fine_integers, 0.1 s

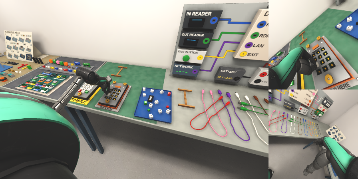R 289 -398 362, -1 1 -100, 94 -34 -1, 96, tips 15 -12 123, 21 106 124, 4 106 125, -13 107 122, -28 104 102. L 438 481 54, 1 -1 -100, -95 -30 -1, 0, tips 15 -39 123, 16 -53 126, 7 -44 70, -10 -40 62, -21 -39 57. Base. Camera 96 46 506, 64 43 -64, 54 -84 -3
28855,-39828,36215,-25588,-18030,62,9600,1496,-1205,12306,2111,10566,12424,396,10633,12532,-1254,10669,12162,-2815,10436,10223,43771,48050,5430,25280,-18606,202,0,1492,-3927,12338,1637,-5309,12556,661,-4382,7045,-966,-4018,6228,-2085,-3927,5683,0,0,0

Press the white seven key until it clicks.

28871,-39798,36245,-25590,-18035,63,9600,1492,-1200,12307,2113,10562,12425,393,10631,12533,-1256,10666,12164,-2816,10434,10224,43743,47911,6300,25263,-18582,173,1452,1492,-2527,12439,1437,-6908,12556,662,-4387,7365,-967,-4122,6494,-2082,-3929,5864,3,-3,-4
